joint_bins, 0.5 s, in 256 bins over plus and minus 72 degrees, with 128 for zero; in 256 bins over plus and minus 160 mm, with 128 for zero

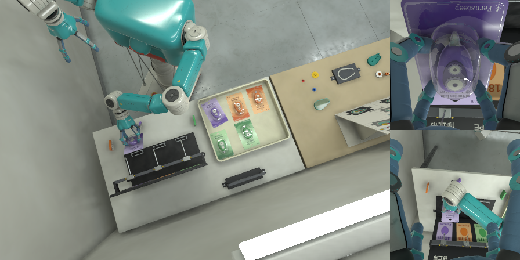R joints 149 41 -84 66 142 -116 -22, 333 -69 496, 0 0 -100, 0 100 0, 126, tips 0 -73 123, 72 0 123, 0 72 123, -72 0 123. L joints 102 32 -92 93 55 -101 78, 576 143 135, 62 50 -60, -77 27 -58, 61, tips 0 37 123, 38 0 123, 0 -37 123, -38 0 123. Torso joints 334. Base. Camera 568 465 1201, -14 -5 -99, -37 93 0

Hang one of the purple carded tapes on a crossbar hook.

128 128 128 128 128 128 128 255 128 128 128 128 128 128 128 128 128 128 128 128 128 120 125 117 122 129 126 94 128 128 128 128 128 128 128 128 128 128 128 128 128 128 128 128
